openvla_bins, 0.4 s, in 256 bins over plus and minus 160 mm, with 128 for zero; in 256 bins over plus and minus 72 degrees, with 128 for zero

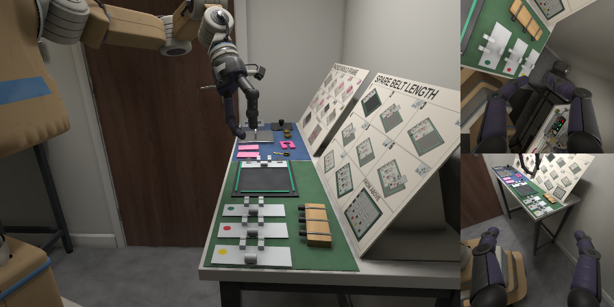R -247 46 221, 63 17 76, 74 16 -65, 126, tips 0 -74 146, 0 74 147. L 31 -51 557, 27 93 -27, 41 -36 -84, 29, tips 0 23 146, 0 -22 147. Camera 347, -6 -94 -34

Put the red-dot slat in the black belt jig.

128 128 128 128 128 128 255 128 128 128 128 128 128 129 162 121 133 100 147 60 128 128 128 128 128 128
